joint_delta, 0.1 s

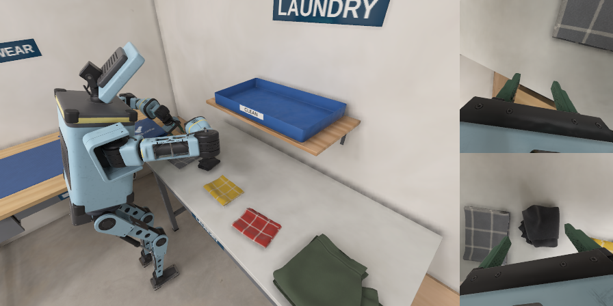R joints 110 37 -105 115 -111 69 55, 471 -127 100, 26 9 -96, 45 -89 4, 110. L joints 88 46 -86 120 51 -83 -8, 466 187 77, 36 1 -93, -93 -10 -36, 63. Torso joints 463. Base. Camera -39 -1071 860, 48 65 -59, 78 -62 -6

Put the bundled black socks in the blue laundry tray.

R484534503515466491567501 L494506490518459490521500 B500500500
